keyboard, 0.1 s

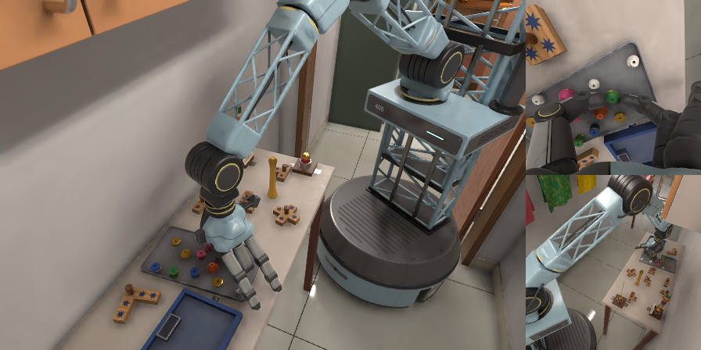R -84 651 469, 4 100 -4, 67 -5 -74, 21, tips 0 -23 158, 30 125 157, 0 21 160, -30 125 157. Base. Camera 1357, -1 63 77, 100 1 0

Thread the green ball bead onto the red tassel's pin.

> x10 thumb 0 2 0 middle 0 -1 0
